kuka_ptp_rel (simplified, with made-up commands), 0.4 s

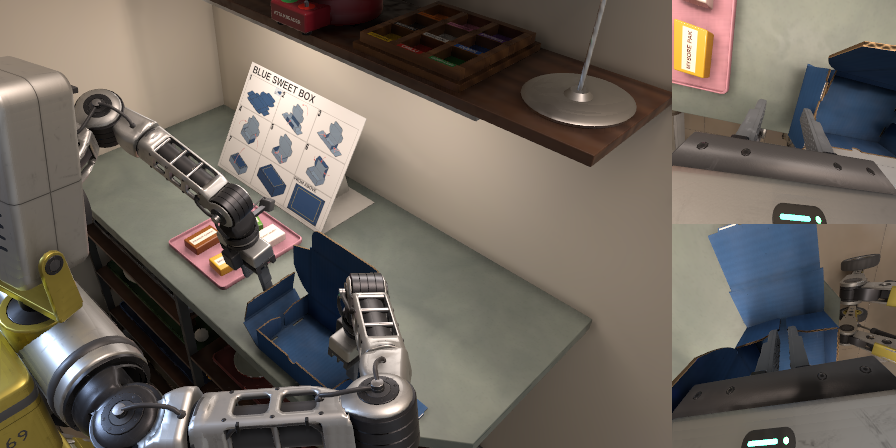R joints 103 49 -114 103 -82 72 -41, 445 -213 60, 0 7 -100, -100 -2 0, 14. L joints 115 21 -117 106 -83 66 -98, 434 57 108, 19 1 -98, 3 -100 0, 49. Torso joints 328. Base. Camera -79 -704 983, 54 56 -63, 72 -69 0

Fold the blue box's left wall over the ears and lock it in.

R: GRIP(15.6)
L: PTP_REL {A1 -1.14, A2 -7.33, A3 1.30, A4 -4.10, A5 -1.64, A6 -0.17, A7 4.27}
L: GRIP(65.8)
